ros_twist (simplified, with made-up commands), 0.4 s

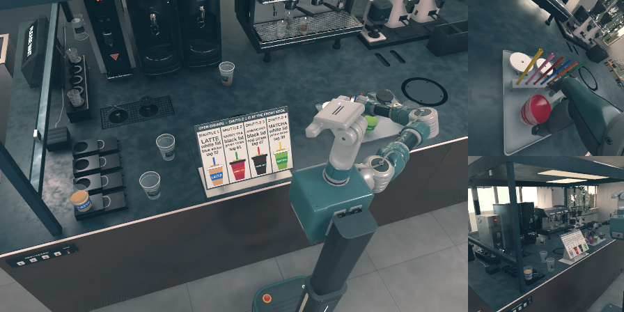R 594 -468 107, 0 0 -100, 79 -61 0, 82, tips 15 1 126, 24 102 125, 6 93 125, -10 40 65, -21 39 59. Base. Camera -513 498 1438, 61 -19 -77, -30 -95 0

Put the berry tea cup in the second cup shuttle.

twist: {linear: {x: 0.001, y: -0.001, z: 0.058}, angular: {x: 0.00, y: 0.00, z: 0.00}}
gripper: {position: 0.061}
thumb: {thumb_x: 0.000, thumb_y: 0.010, thumb_z: 0.000}
index: {index_x: -0.002, index_y: -0.015, index_z: 0.005}
middle: {middle_x: 0.000, middle_y: -0.024, middle_z: -0.001}
ring: {ring_x: 0.000, ring_y: 0.000, ring_z: -0.006}
little: {little_x: 0.001, little_y: 0.000, little_z: -0.006}
cmd_vel: {linear: {x: 0.000, y: 0.000}, angular: {z: 0.000}}
